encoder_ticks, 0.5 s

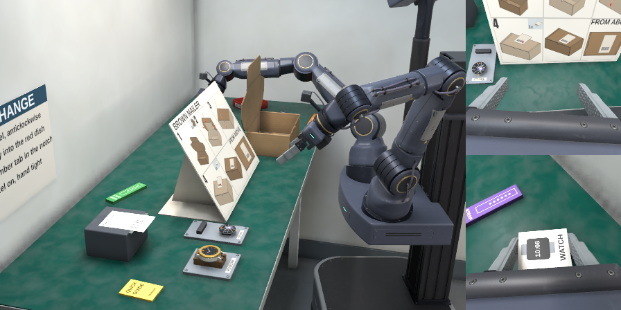R joints 29 47 30 49 -3 62 116, 692 -310 17, 46 51 -73, 74 -68 0, 75. L joints 19 -12 -10 96 20 60 117, 412 385 170, 66 -27 -71, -37 -93 0, 110. Torso joints 281. Base. Camera 565 1830 766, 0 -92 -39, -100 0 0
2381,2587,2394,2610,2009,2753,3365,75,2268,1908,1938,3144,2275,2735,3374,110,281,0,0,2048

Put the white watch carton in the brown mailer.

2380,2569,2416,2587,1992,2793,3389,68,2268,1908,1938,3144,2275,2735,3374,110,281,0,0,2048
